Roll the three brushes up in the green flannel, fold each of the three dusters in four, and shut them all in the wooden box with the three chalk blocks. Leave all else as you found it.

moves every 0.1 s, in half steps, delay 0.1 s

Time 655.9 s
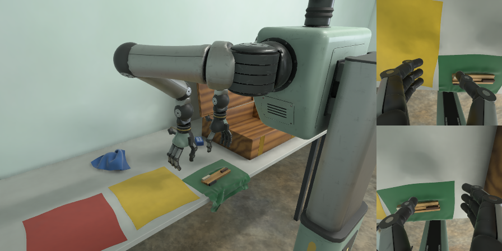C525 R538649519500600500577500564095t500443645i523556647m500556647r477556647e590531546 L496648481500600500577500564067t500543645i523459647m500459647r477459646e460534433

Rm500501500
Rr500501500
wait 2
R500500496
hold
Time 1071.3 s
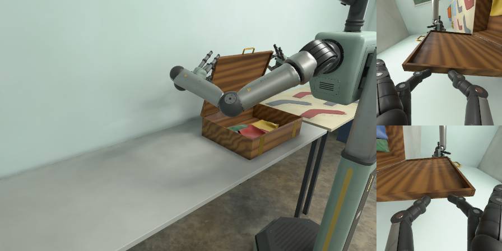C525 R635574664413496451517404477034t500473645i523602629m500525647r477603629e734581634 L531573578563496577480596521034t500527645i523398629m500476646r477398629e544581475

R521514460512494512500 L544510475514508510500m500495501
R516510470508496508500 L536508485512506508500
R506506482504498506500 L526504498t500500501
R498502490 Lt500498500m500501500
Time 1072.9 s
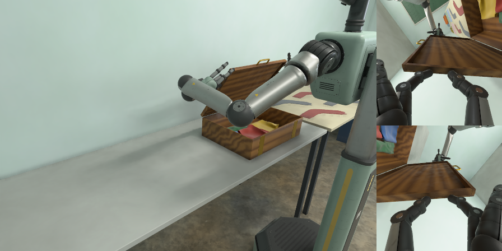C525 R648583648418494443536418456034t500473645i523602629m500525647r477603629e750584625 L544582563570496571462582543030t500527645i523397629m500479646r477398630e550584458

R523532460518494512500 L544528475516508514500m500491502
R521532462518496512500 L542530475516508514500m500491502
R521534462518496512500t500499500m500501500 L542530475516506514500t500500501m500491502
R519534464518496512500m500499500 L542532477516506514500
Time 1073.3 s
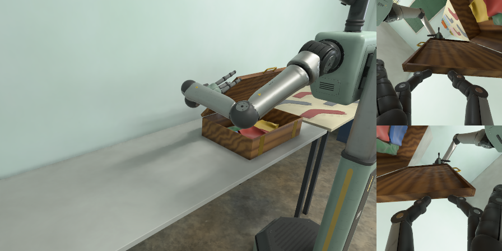C525 R653589642420496441543427447034t500474645i523602629m500526647r477603629e754583622 L549588557573497568455573551032t500527645i523397629m500477646r477398630e551583454

R519536464518494512500 L540532477516506514500m500492502
R520538466518494512500 L540534479516506514500t500499501m500492502
R518540468518496512500 L538536481516506514500
R518542468520496512500 L538538481514506516500
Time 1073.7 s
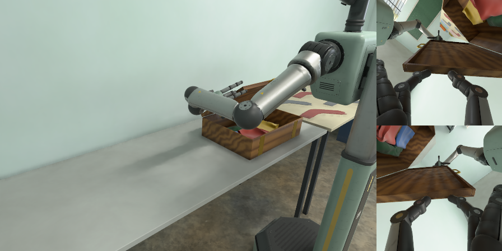C525 R658597636422498438550438440034t500474645i523602629m500526647r477603629e759581620 L554596551575498566449562559034t500527645i523397629m500475646r477398630e553581448

R516542470520496510500t500499501 L536538483514506516500m500493503
R516542472520496510500 L536538485514506516500
R514544472518498512500m500498500 L534540486514506514500
R514546474518498512500 L534542488514506516500t500498500
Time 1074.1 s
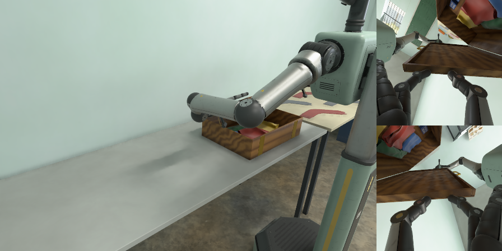C525 R662606631423501436556451433034t500474645i523602629m500526647r477603629e762578619 L558605545577502564443549566034t500527646i523397629m500475646r477398630e553578445

R512546476518496510500 L532542490514504516500m500493502
R510544478518496510500 L532540492514504514500
R508542480518498510500m500497500 L530536494512504514500
R508540482518498508500 L528534496512504514500
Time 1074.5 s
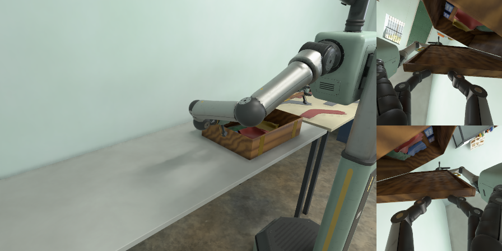C525 R666617627424505435560467427033t500475645i523602629m500525647r477603629e764577619 L562616541577505563439533572034t500527646i523397629m500475647r477398630e553576444

R506538482516498508500 L526534496510504514500t500498499
R506536484514498508500 L526532498510504512500
R504534486514498506500t500498501 L524530500510502512500
R502534488514498506500t500498501 L524528500510502510500t500497499
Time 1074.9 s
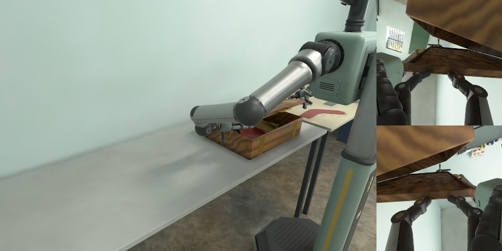C525 R668625625424508436562479424032t500474645i523602629m500524646r477603629e763577619 L564624539578508563437522575034t500527645i523397629m500475647r477398630e553576444

R502532488512498506500 L522526500508502510500
R500528488510498506500t500497501 L520524504508502510500
R500526490510498504500 L520522504506502508500t500498500
R498522490508498504500m500500501 L518520504506502506500
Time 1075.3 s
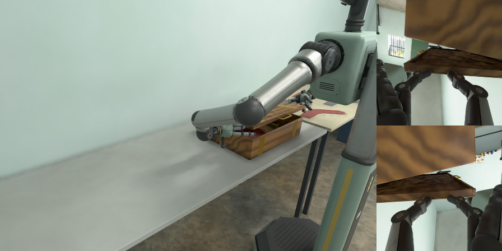C525 R669631624424510436563487423031t500475645i523602629m500524646r477603629e763577619 L565630538577511563436513576032t500526644i523397629m500476646r477398630e553577445

R498520490508498504500 L518516506506500506500
R498518492508498504500 L518514506504500504500
R498516492506498504500 L518512506504500504500
R496514492504500504500t500496501 L518510506504502504500
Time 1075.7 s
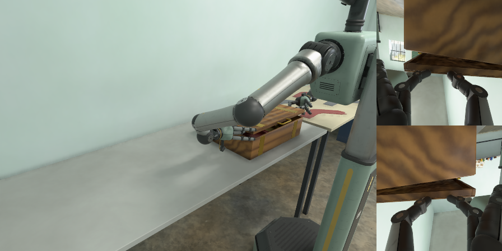C525 R669636623424512436564494423031t500475645i523602629m500523647r477603629e761578620 L565635537577513563436507577032t500526645i523397629m500476646r477398630e553578446

R496512492504500502500m500501500 L518508506504502502500t500499501
R496510492504498502500 L518508506504500502500
R496508492504498502500 L518506506
R496506492504500502500m500502501 L518504508502502502500t500500501
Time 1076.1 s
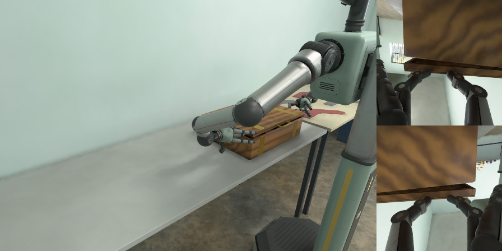C525 R669638623424513436564496423031t500474645i523602629m500523647r477603629e761578620 L565637537576513563436503577032t500525645i523397629m500475646r477398630e553578446

R496506492 L518504508
R496506492502498502500 L518502508502502500500m500493503
R496504494t500496502 L518502508t500501500
R496504492502500502500 L518502508502502500500
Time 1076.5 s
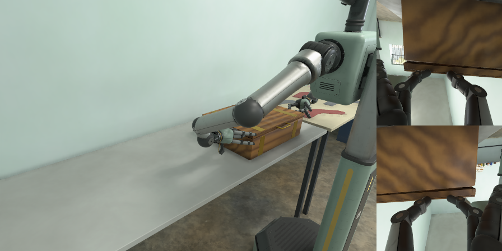C525 R669640623424514437564499423031t500474645i523602629m500523647r477603629e761579620 L565639537576514563436501577032t500525645i523397629m500475647r477398630e552578447

Rt500495502m500503501
Lt500501500
hold
Rt500495501 Lt500501500
